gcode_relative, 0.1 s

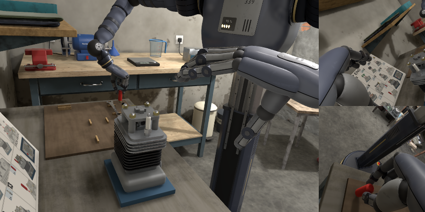R 177 -485 924, 0 0 -100, -74 67 0, 4, tips 15 34 124, 18 61 126, 7 45 63, -10 43 56, -22 42 51. L 594 195 1166, 3 -65 -76, -4 76 -65, 96, tips 15 12 123, 21 -106 124, 4 -107 125, -13 -107 121, -28 -103 103. Base. Camera 895 335 1286, -72 -58 -36, -65 76 7

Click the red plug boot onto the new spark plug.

T1 G91 G1 X4.7 Y7.2 Z7.8 A0.0 B0.0 C0.0 S0.0
